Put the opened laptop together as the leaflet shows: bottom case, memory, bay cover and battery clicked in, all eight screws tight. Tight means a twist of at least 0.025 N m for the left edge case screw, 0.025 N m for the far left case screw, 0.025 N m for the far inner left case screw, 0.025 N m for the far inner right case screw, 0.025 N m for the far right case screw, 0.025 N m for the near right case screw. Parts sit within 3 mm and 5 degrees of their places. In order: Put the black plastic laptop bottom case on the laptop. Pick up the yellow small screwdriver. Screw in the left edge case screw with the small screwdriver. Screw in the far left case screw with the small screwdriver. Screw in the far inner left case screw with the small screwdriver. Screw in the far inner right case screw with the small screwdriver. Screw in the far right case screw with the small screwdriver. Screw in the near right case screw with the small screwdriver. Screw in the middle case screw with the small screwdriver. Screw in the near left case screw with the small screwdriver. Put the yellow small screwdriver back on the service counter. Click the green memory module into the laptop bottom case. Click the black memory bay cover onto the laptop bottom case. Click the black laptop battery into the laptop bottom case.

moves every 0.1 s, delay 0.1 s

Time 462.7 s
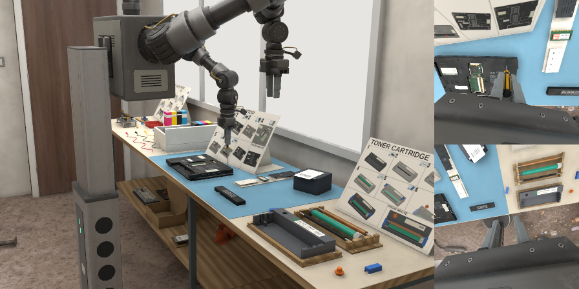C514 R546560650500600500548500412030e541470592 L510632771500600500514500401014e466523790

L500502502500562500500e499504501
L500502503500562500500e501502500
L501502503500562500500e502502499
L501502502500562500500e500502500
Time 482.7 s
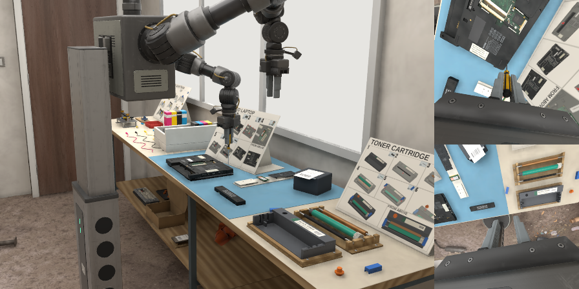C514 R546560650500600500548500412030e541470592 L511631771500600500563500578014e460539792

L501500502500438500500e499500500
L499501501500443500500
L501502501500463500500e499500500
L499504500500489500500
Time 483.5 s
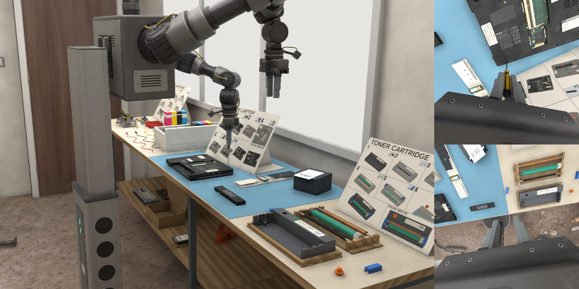C514 R546560650500600500548500412030e541470592 L511632771500600500522500598014e460538791

L499502499500562500500
L498502499500562499500
L498502499500563499500
L499502499500561500500
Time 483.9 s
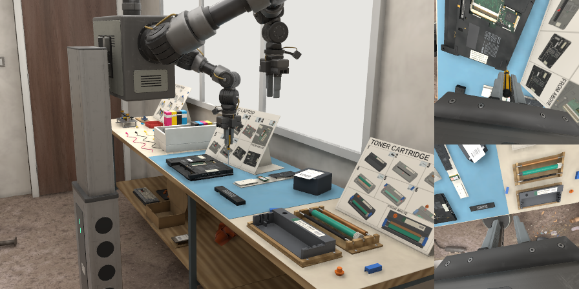C514 R546560650500600500548500412030e541470592 L511632770500600500588500548014e462534791

L498502500500562500500
L498502500500562500500e507485497
L498502500500561500500
L498502500501562500500
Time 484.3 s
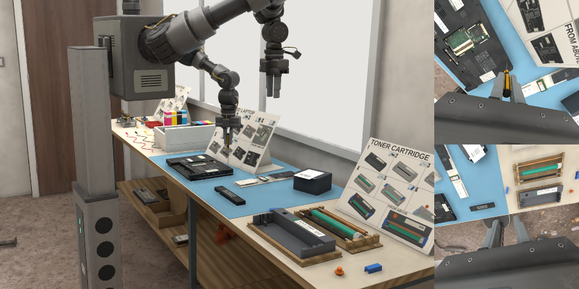C514 R546560650500600500548500412030e541470592 L510632770500600500594500465014e464529791

L498502501500562500500
L498502502500561500500
L499502502500562500500e502497499
L499502502500562500500e500499500
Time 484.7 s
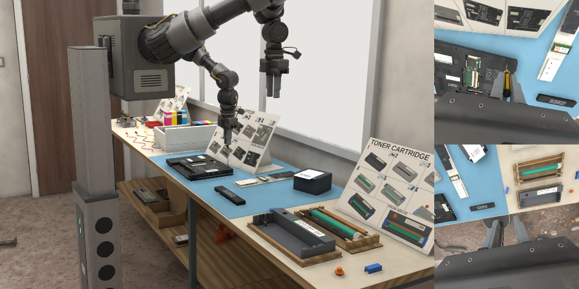C514 R546560650500600500548500412030e541470592 L510632771500600500535500406014e466523790

L499502502500562500500e499502501
L500502502500562500500e500502500
L500502503500562500500e502501499
L501502502500561500500e500503500
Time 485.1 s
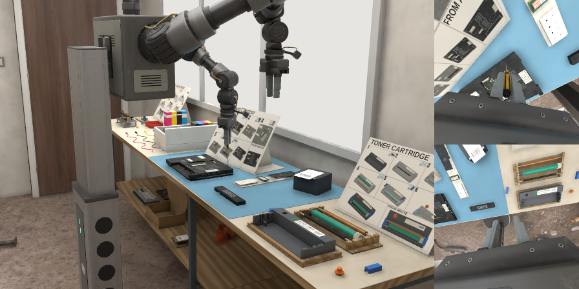C514 R546560650500600500548500412030e541470592 L510632771500600500452500413014e466523790

L501502501501561500500e501504499
L501502501501557500500e501505499
L501502501500538500500
L500502501500516500500
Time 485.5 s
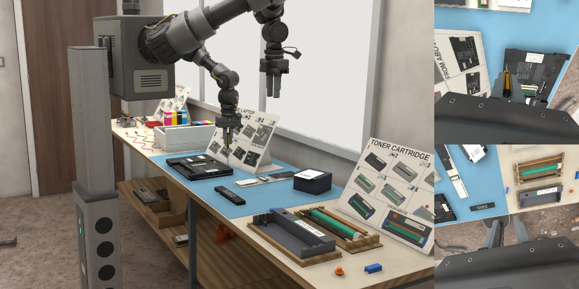C514 R546560650500600500548500412030e541470592 L510632772500600500403500474014e466523789

hold
hold
L500500501
L500498501500496500500
L499497500500476500500
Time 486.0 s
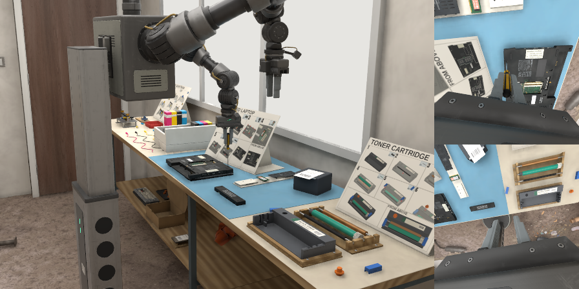C514 R546560650500600500548500412030e541470592 L510632772500600500402500481014e466523789

L498498499500454500500
L498499499500442500500
L499499499500439500500
L499500499500439500500
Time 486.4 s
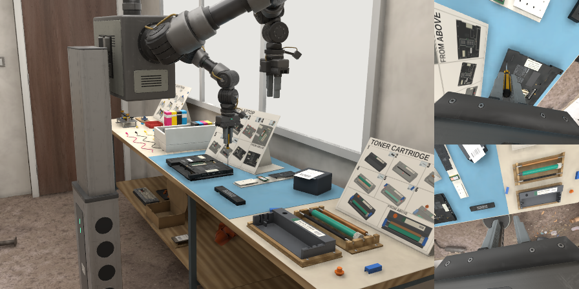C514 R546560650500600500548500412030e541470592 L510631772500600500425500434014e464526791

L499501499500439500500
L499500499500439500500
L500500498500439500500
L500500498500439500500
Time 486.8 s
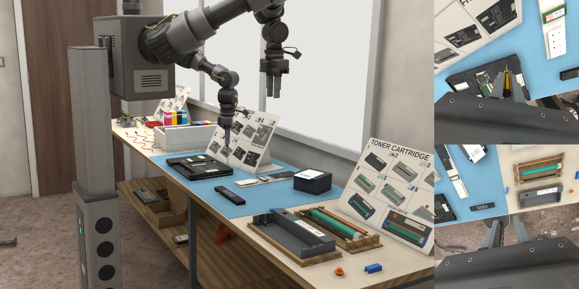C514 R546560650500600500548500412030e541470592 L509631771500600500500500400014e461532793

L500500498500438500500
L501500498500439500500
L502500499500440500500e500509497
L503500500500440501500e502501497
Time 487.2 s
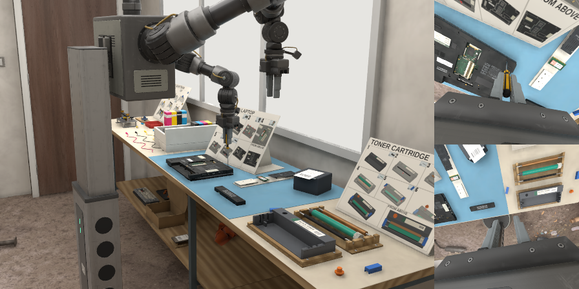C514 R546560650500600500548500412030e541470592 L510631771500600500576499435014e459538793

L502500499500438501500e503500497
L501500499500439500500e502499499
L501500500500439500500e501500499
L501500501500439500500e501500499
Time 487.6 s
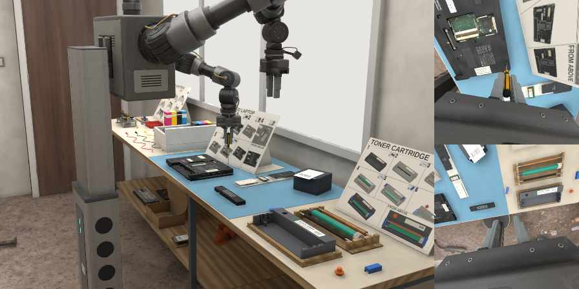C514 R546560650500600500548500412030e541470592 L511631770500600500599500514014e459539792

L501500501500440500500e501499499
L501500501500439500500e500500500
L501500501500439500500e500500500
L500500501500439500500e499502500
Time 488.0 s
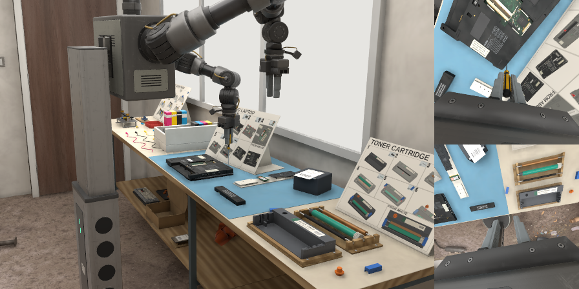C514 R546560650500600500548500412030e541470592 L511631771500600500554500584014e460539792

L500500501500443500500
L500502501500462500500
L500504501500488500500
L500503500500521500500
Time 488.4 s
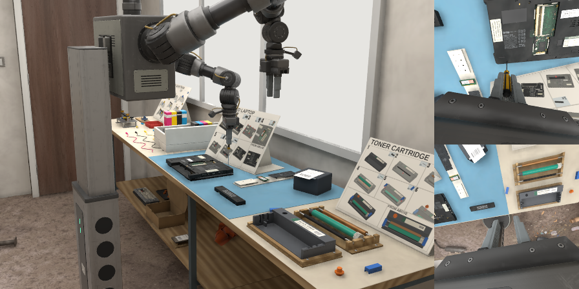C514 R546560650500600500548500412030e541470592 L511632771500600500483500599014e459541791

L499502499500546499500
L499502499500559499500
L500502499500562500500
L499502498501562500500
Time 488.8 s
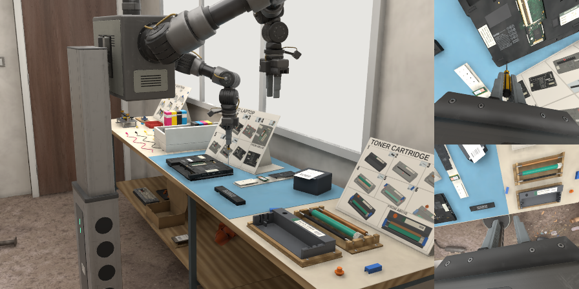C514 R546560650500600500548500412030e541470592 L511632771500600500531500595014e459539792

L499502498501562500500
L499502499500562500500
L498502500500562500500e506485499
L498502500500563500500
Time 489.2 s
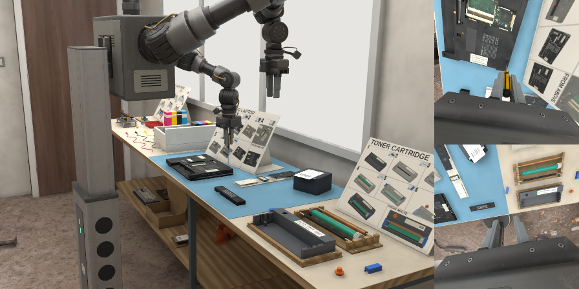C514 R546560650500600500548500412030e541470592 L511632770500600500592500539014e462535791

L498502500500562500500
L498502501500561500500
L498502501500561500500
L499502501500562500500e508484495
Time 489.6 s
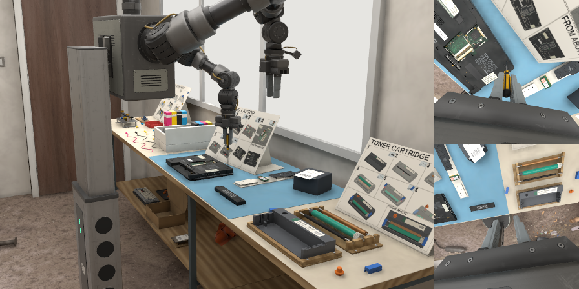C514 R546560650500600500548500412030e541470593 L510632770500600500589500455014e464528791

L499502500501562500500
L499502501501563500500e505491496
L499502502500562500500e500499500
L499502503499562500500e500500501
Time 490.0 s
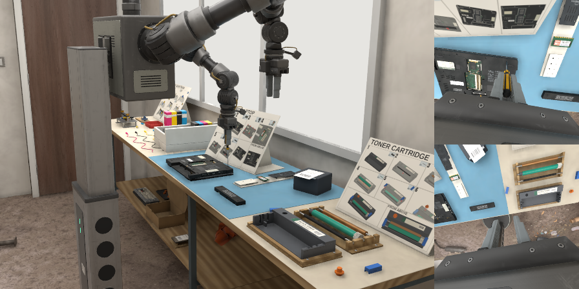C514 R546560650500600500548500412030e541470592 L510632771500600501524501403014e466523789

L500502502500562500500e498500501
L500502502500562500500e500503500
L501502502500562500500e500503500
L501502502500562500500e500502500
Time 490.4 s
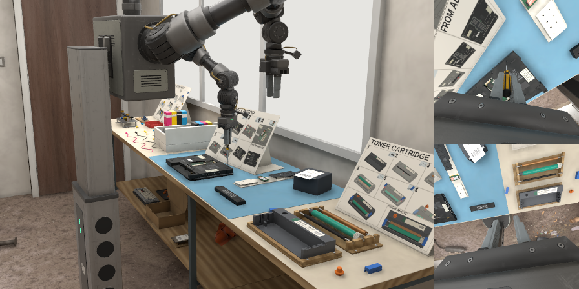C514 R546560650500600500548500412030e541470592 L510632771500600500443500418014e466523789

L501502501500557500500
L501502501500538500500e500499499
hold
hold
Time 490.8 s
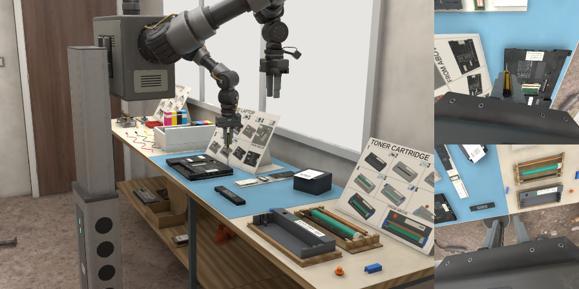C514 R546560650500600500548500412030e541470592 L510632772500600500403500477014e467522789

hold
hold
L500500501
L500498501500497500500
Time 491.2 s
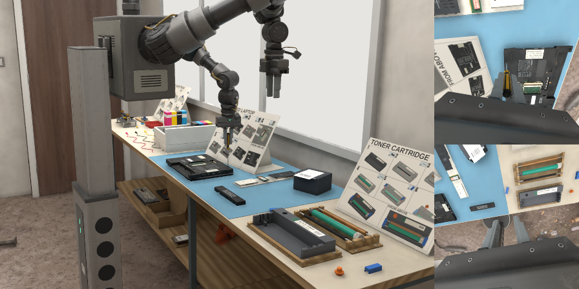C514 R546560650500600500548500412030e541470592 L510632772500600500402500480014e466523789

L499497500500477500500
L499498499500455500500
L497500499500443500500
L498500499500439500500
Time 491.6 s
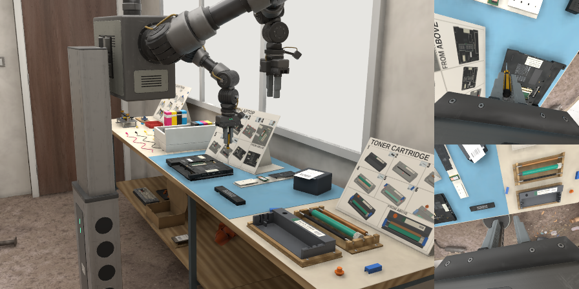C514 R546560650500600500548500412030e541470592 L510631772500600500418500443014e465524791

L498500499500439500500
L499500498500439500500
L500500499500440500500
L500500498500439500500e498510500
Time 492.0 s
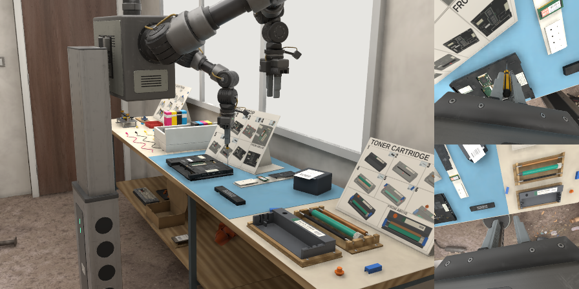C514 R546560650500600500548500412030e541470592 L509631771500600500489500401014e462531793

L501500498500438500500
L500500498500439500500
L501500498500440500500
L501500498500439500500
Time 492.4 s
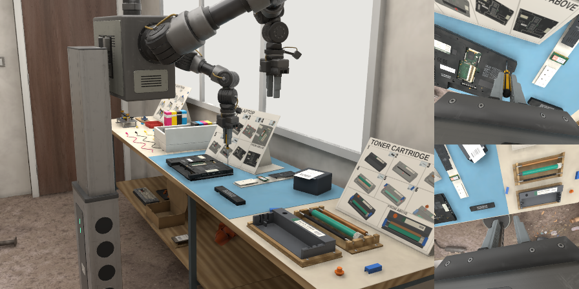C514 R546560650500600500548500412030e541470592 L510631771500600500569500427014e460535793

L502500499500439500500e500509497
L501500500500439500500e501504498
L502499500500439500500e503499498
L501500500500439500500
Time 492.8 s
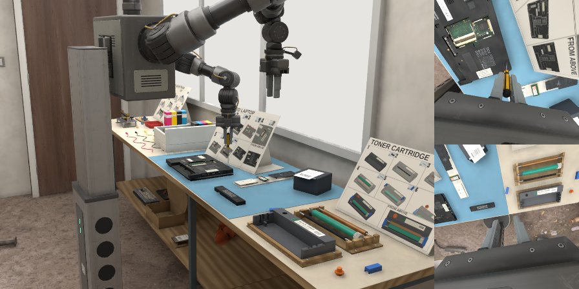C514 R546560650500600500548500412030e541470592 L510631770500600500600500504014e459539792

L502500501499439500500e503500498
L501501502499439500500
L502499501500439500500e502498499
L499501501500439500500e502501499
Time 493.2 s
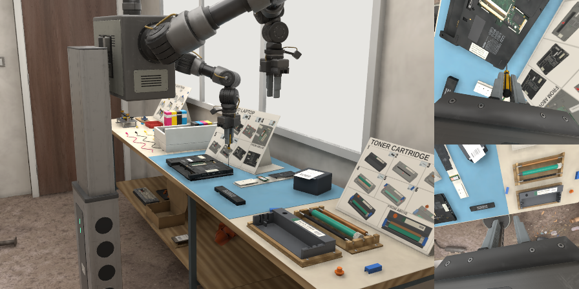C514 R546560650500600500548500412030e541470592 L511632771500600500562500578014e459540792

L501499501500440500500e501497500
L500501502499443500500
L500502501500463500500
L499504501500488500500
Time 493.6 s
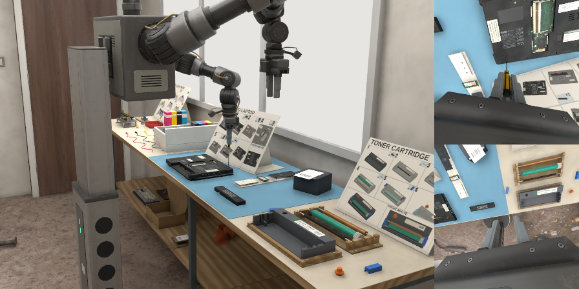C514 R546560650500600500548500412030e541470592 L511632771500600500487500599014e459540792

L501502500500521500500e503494499
L501502499500546500500
L500502498501559500500
L499502498501561499500
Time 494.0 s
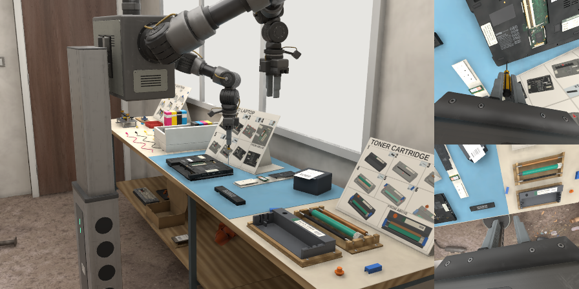C514 R546560650500600500548500412030e541470592 L511632771500600500522500598014e460539791

L499502499500562500500
L499502499500562500500
L499502499500562500500
L498502499500562500500
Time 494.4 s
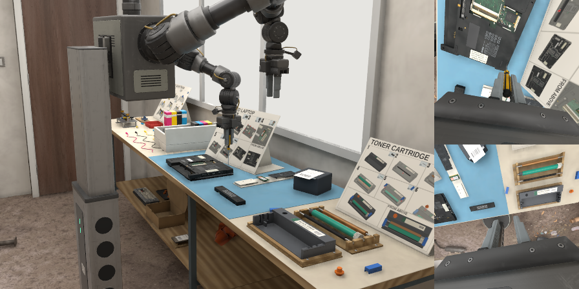C514 R546560650500600500548500412030e541470592 L511632770500600500588500548014e462534791

L498502500500563500500
L498502500500562500500e506485498
L498502500500561500500
L498502501500562500500
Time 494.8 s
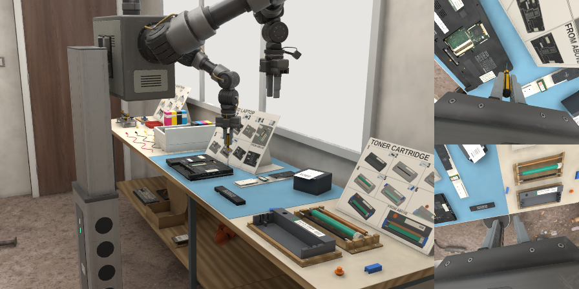C514 R546560650500600500548500412030e541470592 L510632770500600500594500465014e464529791

L498502501500562500500
L498502502500562500500
L499502502500562500500e504493497
L499502502500562500500e502499499
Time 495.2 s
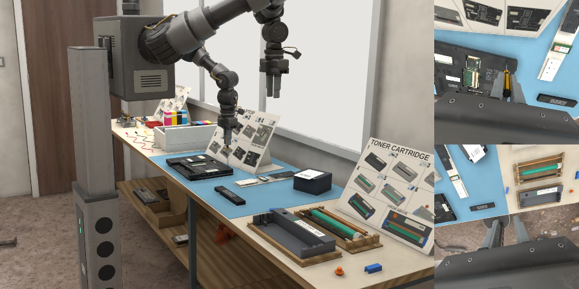C514 R546560650500600500548500412030e541470592 L510632771500600500534500406014e466523790

L500502502500562500500e500502500
L500502502500562500500e500502500
L500502502500562500500e500501500
L501502502500562500500e499501500
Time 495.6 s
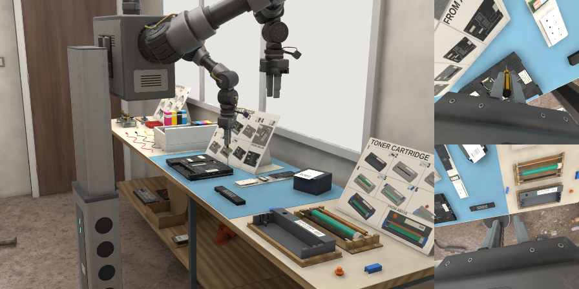C514 R546560650500600500548500412030e541470592 L510632771500600500452500412014e466523790

L501502502500562500500e501501499
L501502502500557500500e500505500
L501502500501538500500
hold
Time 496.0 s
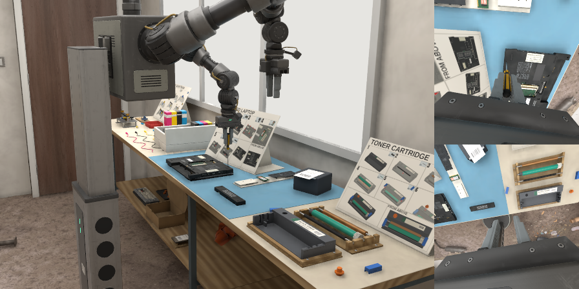C514 R546560650500600500548500412030e541470592 L510632772500600500403500474014e466523789

L500502501500504500500
hold
hold
hold
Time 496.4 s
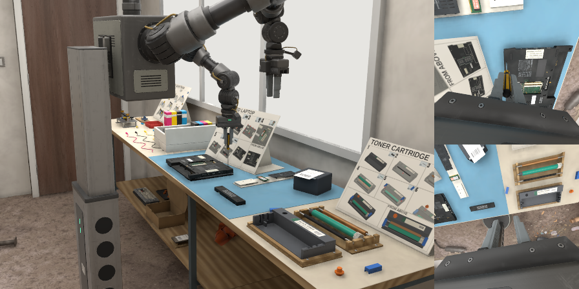C514 R546560650500600500548500412030e541470592 L510632772499600500402499481014e466523789

L500500501
L499498501500496499500
L498497500500476499500
L498498500500455500500
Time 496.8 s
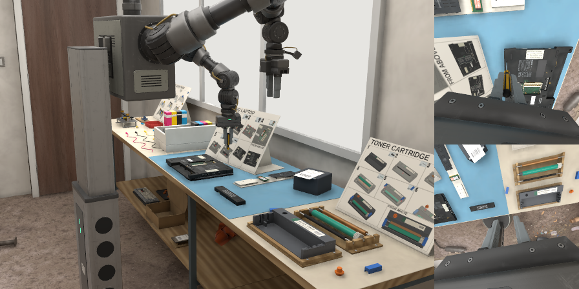C514 R546560650500600500548500412030e541470592 L510632772500600500403500475014e466523790

L498499498500443500500
L499500499500440500500
L499500498500438500500
L499500498500439500500
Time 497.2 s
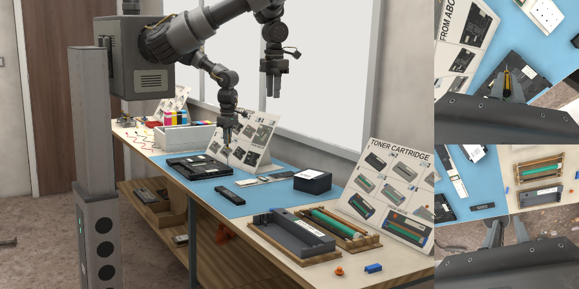C514 R546560650500600500548500412030e541470592 L510631772500600500449500414014e463528792

L500500498500439500500
L500500498500439500500
L500500498500439500500
L501500498500439500500
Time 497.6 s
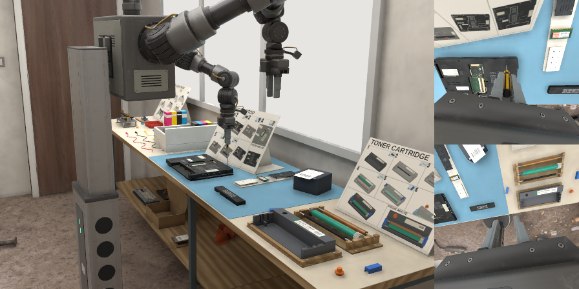C514 R546560650500600500548500412030e541470592 L510631771500600500532500405014e460534793

L501500498500439500500
L501500499500439500500e499508498
L502500500500439500500e501502498
L502500500499439500500e503501498
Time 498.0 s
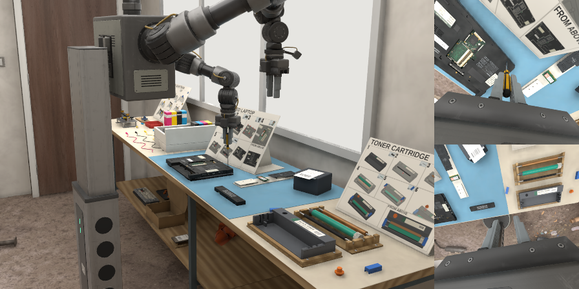C514 R546560650500600500548500412030e541470592 L510631770500600500592500462014e459539792

L502500500499438500500e502500499
L501500500500439500500e502499499
L501500501500439500500e501500499
L501500501500439500500e500501499
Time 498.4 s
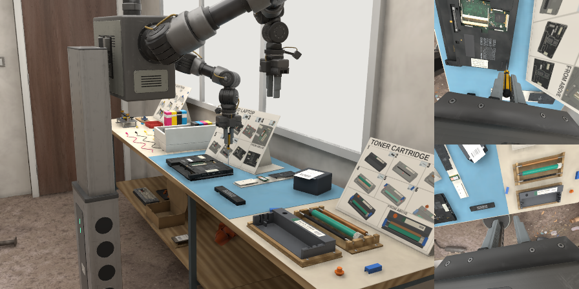C514 R546560650500600500548500412030e541470592 L511632770500600500589500545014e459539792

L501500501500439500500e500502499
L501500500500439500500e501501499
L500500501500439500500e500500500
L500500503499443500500e500498501
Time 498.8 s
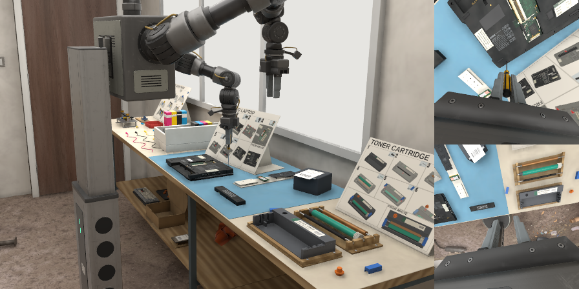C514 R546560650500600500548500412030e541470592 L511632771500600500524500597014e460540792

L500502502499463500500
L500504500500489500500
L500503499500521500500
L500503498500546500500e503489500
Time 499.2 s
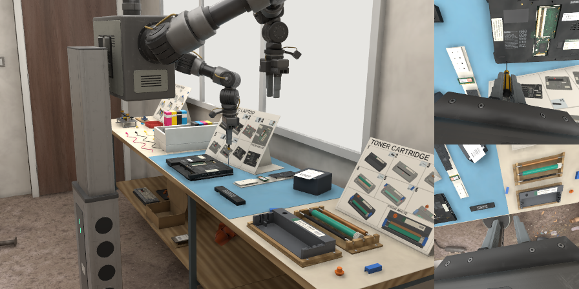C514 R546560650500600500548500412030e541470592 L511632771500600500485500599014e460539791

L499503498500559500500
L499503498500561500500
L498503499500563500500
L498503499500563500500
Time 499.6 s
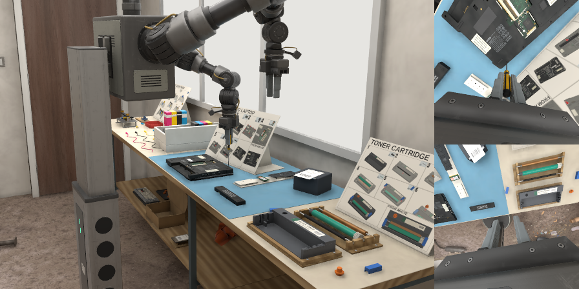C514 R546560650500600500548500412030e541470592 L511632771500600500559500581014e461535791

L498503499500563500500
L499503500500562501500
L497503499501563500500
L497503500501563500500
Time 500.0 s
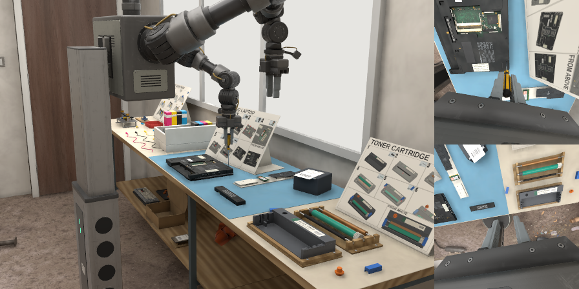C514 R546560650500600500548500412030e541470592 L511632770500600499600500508014e463530791

L498503501500562500500e506484496
L499503502500562501500
L498503501501563500500e505490496
L499503502501563500500e502496498
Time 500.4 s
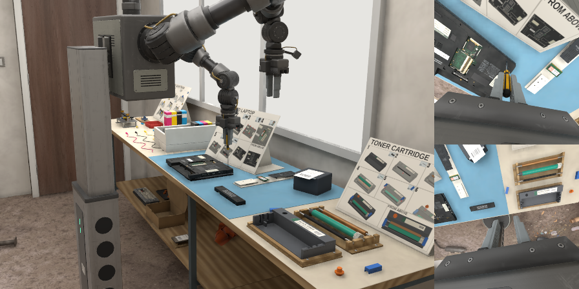C514 R546560650500600500548500412030e541470592 L510632770500600500571500430014e466524790

L499503503500562500500e500499500
L499503503500563500500e497501502
L499503503500562499500e499504502
L501503503500562500500e499503500
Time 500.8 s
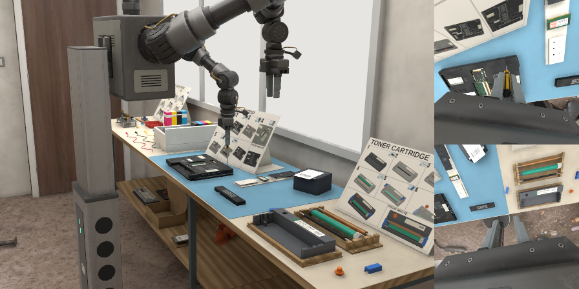C514 R546560650500600500548500412030e541470592 L509632771500600500493500400014e466523789

L501503503500563500500e499502500
L500503501501563499500e502501499
L500502501501562499500e501501500
L501502502500558500500
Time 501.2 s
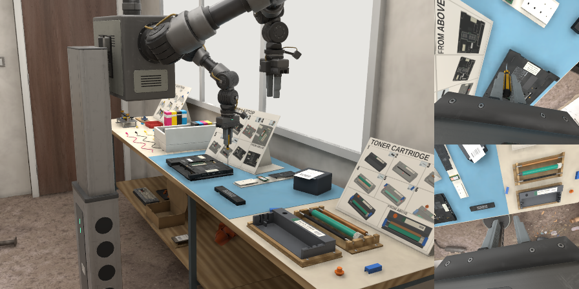C514 R546560650500600500548500412030e541470592 L510632772500600500420500440014e466523790

L500502501500538500500
hold
hold
L501502501500501501500
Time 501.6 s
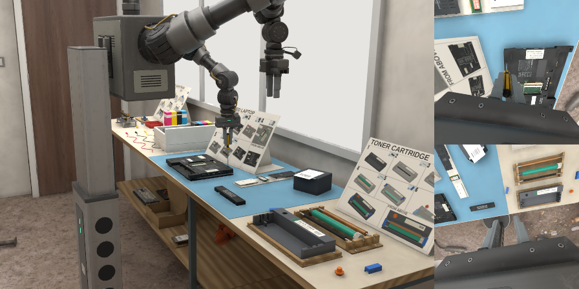C514 R546560650500600500548500412030e541470592 L510632772501600500402501480014e467522789

hold
hold
hold
hold
